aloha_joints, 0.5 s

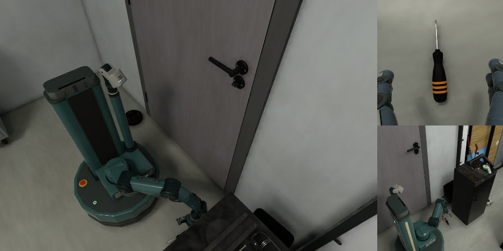R joints 0 -37 74 70 -20 62 -114, 487 128 114, -13 -48 -87, -96 27 0, 106, tips 0 -63 122, 10 62 123, -10 62 123. Torso joints 26. Camera 839 -127 1594, -49 41 -77, 64 76 0
[0.008, -0.652, 1.293, 1.219, -0.352, 1.083, -1.991, 1.00, 0.000, -0.063, 0.122, 0.010, 0.062, 0.123, -0.010, 0.062, 0.123, 0.026]

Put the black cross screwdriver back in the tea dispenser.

[-0.074, -0.570, 1.419, 1.063, -0.348, 1.112, -2.007, 0.69, 0.000, -0.045, 0.122, 0.010, 0.040, 0.123, -0.010, 0.040, 0.123, 0.026]
